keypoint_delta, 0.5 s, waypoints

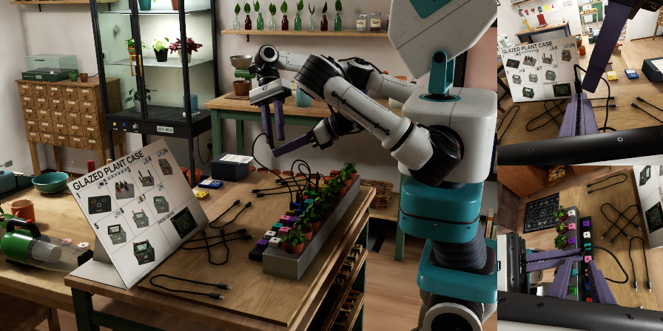R 67 441 1488, 8 84 -53, -75 40 53, 32. L 73 473 1455, -85 46 23, 29 6 96, 4. Base. Camera 721, -1 33 94, 100 3 0

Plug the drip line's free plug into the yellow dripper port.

R480502476503498498503499497 L500500500498500495501500504
